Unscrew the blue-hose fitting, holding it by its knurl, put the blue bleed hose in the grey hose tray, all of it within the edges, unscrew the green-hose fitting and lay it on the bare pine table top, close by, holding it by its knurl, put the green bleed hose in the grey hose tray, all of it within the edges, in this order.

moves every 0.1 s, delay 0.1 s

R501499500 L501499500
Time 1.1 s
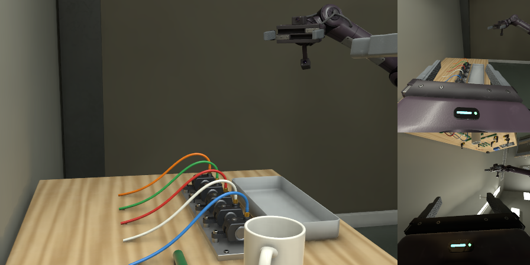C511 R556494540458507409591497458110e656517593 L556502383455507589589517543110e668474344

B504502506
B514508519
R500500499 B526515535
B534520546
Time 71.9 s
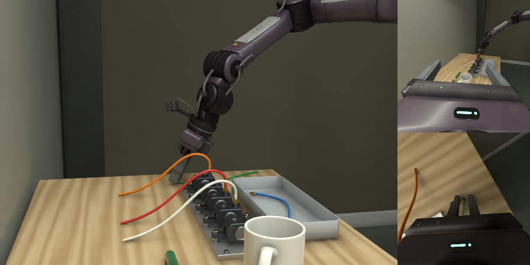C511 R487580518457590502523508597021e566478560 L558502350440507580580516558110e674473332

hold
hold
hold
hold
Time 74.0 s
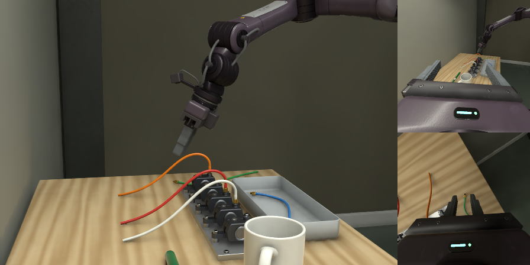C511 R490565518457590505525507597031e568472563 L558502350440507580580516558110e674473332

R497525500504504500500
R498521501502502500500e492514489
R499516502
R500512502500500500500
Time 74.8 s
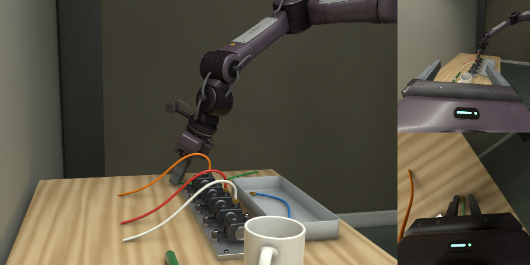C511 R488580518459590513531500595025e562479555 L558502350440507580580516558110e674473332

R501499501500500500476
hold
hold
hold
hold
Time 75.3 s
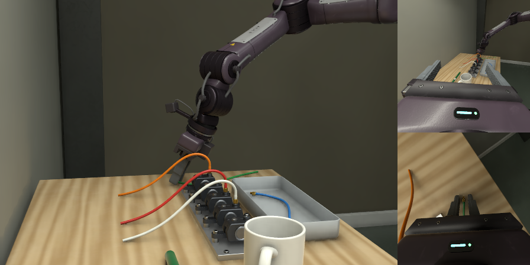C511 R488580518459590513531500595012e562479555 L558502350440507580580516558110e674473332

hold
hold
hold
R501489500
R501476500
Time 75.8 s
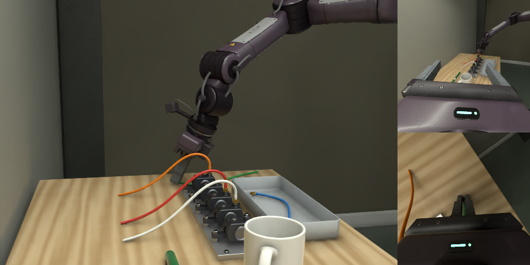C511 R488580518459590513531500595007e562479555 L558502350440507580580516558110e674473332

R503463500500498500500
R505453498501495499500
R506448496501494498500e506480506
R507447494501493498500e505478504
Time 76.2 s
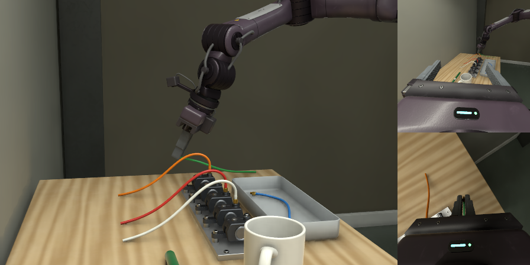C511 R489562517459590511526500597007e565474559 L558502350440507580580516558110e674473332

R507447494501492498500
R507446494501491498500
R508447495501491498500
R508446494501491498500e502478497
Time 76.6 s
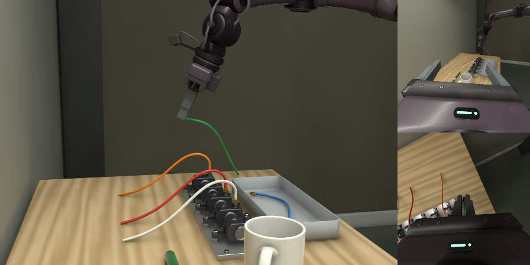C511 R492538514460591507513498599007e569466563 L558502350440507580580516558110e674473332

R508446493501491498500e503469494
R509447491501491498500e505465492
R515451486502489498500e508465492
R521457480502486498500e510465492
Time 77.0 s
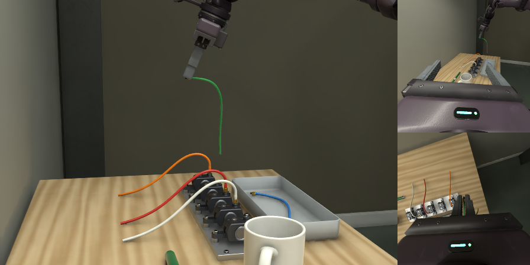C511 R495515510462592503499497600007e572454562 L558502350440507580580516558110e674473332

R527471474502483499500e511468492
R532485468501482499500e509476493
R535496465501482498500e504488495
R536502465501481499500e500495496
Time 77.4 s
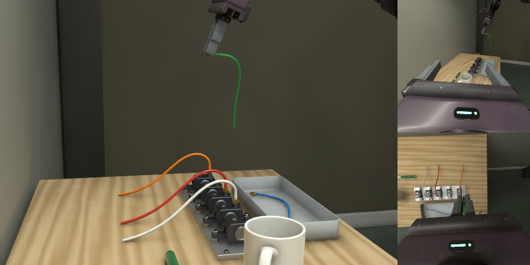C511 R508504497463593496473494596007e577440560 L558502350440507580580516558110e674473332

R536504464500481500500e498496495
R537504463500481500500e497495493
R537505464500481500500
R535506466500481501500
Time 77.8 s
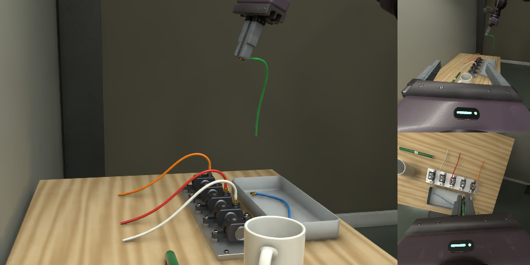C511 R524506480466593487446492584007e577438558 L558502350440507580580516558110e674473332

R533509467500481501500
R531512469500481501500
R527513474500483502500
R523513479500486502500
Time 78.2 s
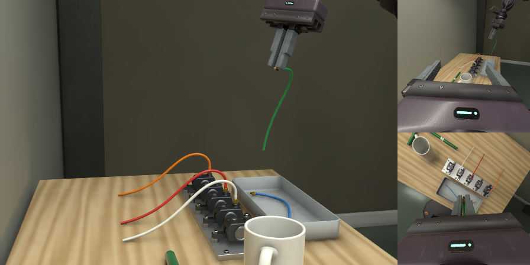C511 R538511465469593478425490565007e574437553 L558502350440507580580516558110e674473332

R514507488499491501500
R505502497
hold
hold
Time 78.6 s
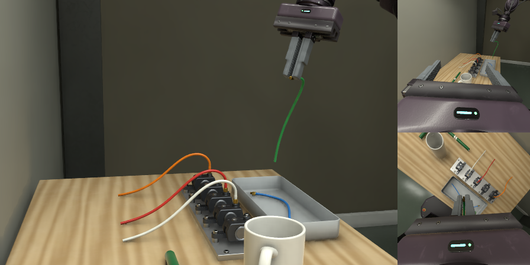C511 R543514460470592474418489557007e572437551 L558502350440507580580516558110e674473332

hold
hold
hold
hold
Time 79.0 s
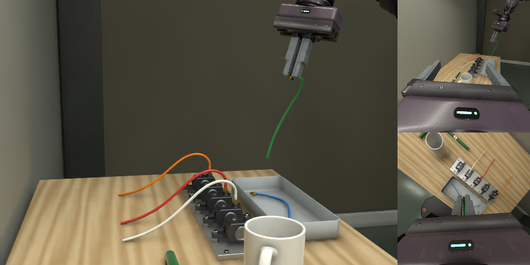C511 R543514460470592474418489557007e572437551 L558502350440507580580516558110e674473332

hold
hold
hold
hold
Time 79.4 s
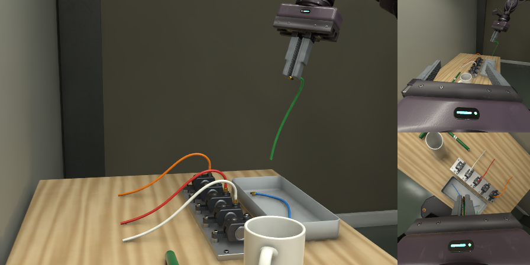C511 R543514460470592475418489557007e572437551 L558502350440507580580516558110e674473332

hold
hold
hold
hold
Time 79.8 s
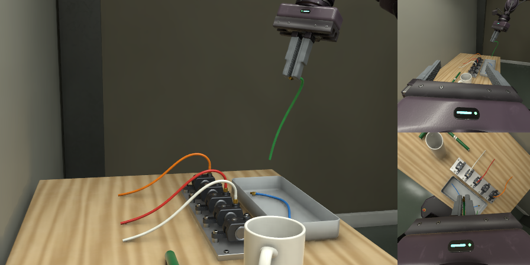C511 R543514460470592475418489557007e572437551 L558502350440507580580516558110e674473332

hold
R500517503500497500500
R500536503500494500500
R501546500500495500500e485517494
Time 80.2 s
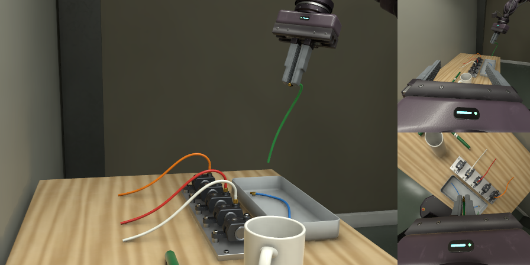C511 R543519461471592474417489554007e571439551 L558502350440507580580516558110e674473332

R503549495e482514484
R506549487e478515475
R509548482e476517468
R510547479e476519464
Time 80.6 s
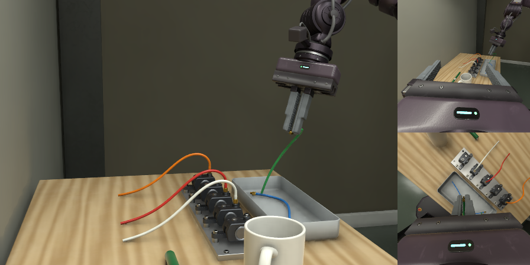C511 R544541457472592474415489552007e563446545 L558502350440507580580516558110e674473332

R510547478e478523462
R510547479e481526462
R510545480e484529463
R508541483e489526469
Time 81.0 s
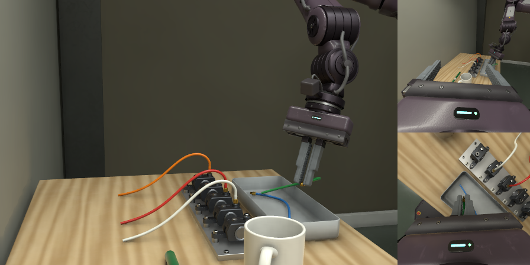C511 R548563446472592474415489551007e553455528 L558502350440507580580516558110e674473332

R506535487
R504527493
R502519497499500500511e497519494
R501510500e499512501
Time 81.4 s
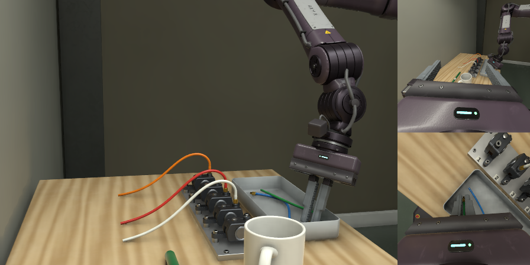C511 R550577441472592473415489552007e550466517 L558502350440507580580516558110e674473332

Re499507501
hold
hold
R500499501
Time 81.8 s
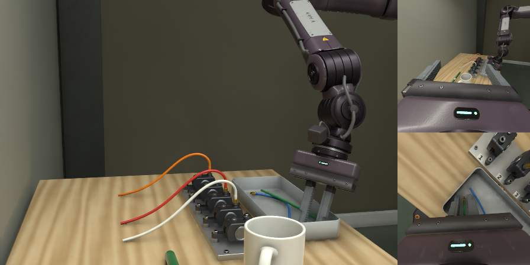C511 R550579441472592473415490552018e549470518 L558502350440507580580516558110e674473332

hold
hold
hold
R502489502
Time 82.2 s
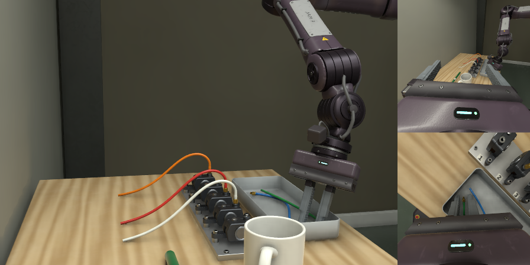C511 R550579441472592473415490552018e549470518 L558502350440507580580516558110e674473332

R503478503
R504468505e503480505
R505461505500500500540e505474507
R505458505500500500540e506475510
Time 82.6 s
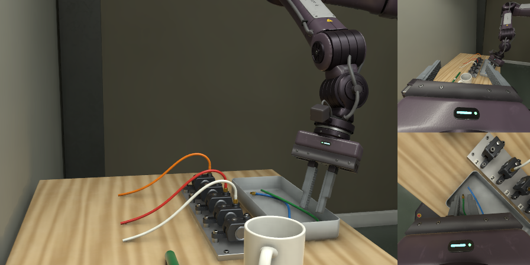C511 R551568442472592473415490552018e550464521 L558502350440507580580516558110e674473332

R504457504500500500540e507477511
R503457503500500500540e509474509
R502459502500500500537e510475508
R501464501e508482506
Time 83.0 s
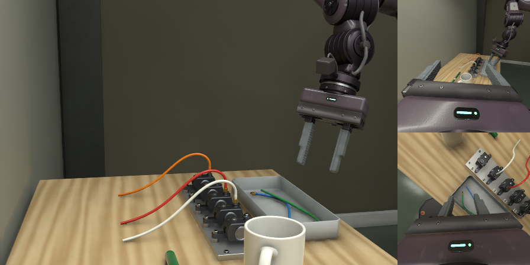C511 R552549443472592473415490552055e554452526 L558502350440507580580516558110e674473332

R501472501
R501485502
hold
R500499501
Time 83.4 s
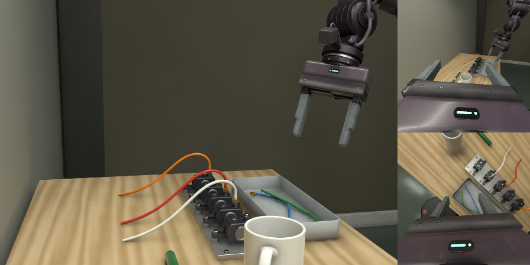C511 R553539443472592473415490552070e557446529 L558502350440507580580516558110e674473332

hold
hold
hold
hold
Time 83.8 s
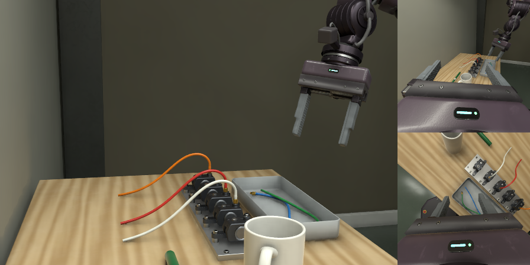C511 R553539443472592473415490552070e557446529 L558502350440507580580516558110e674473332

hold
hold
hold
hold
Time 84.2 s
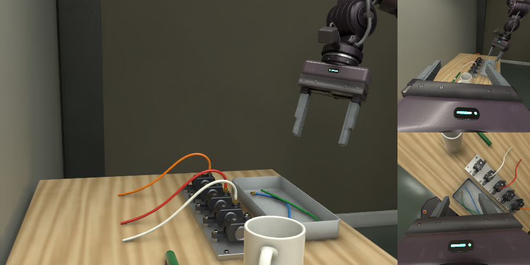C511 R553539443472592473415490552070e557446529 L558502350440507580580516558110e674473332

done
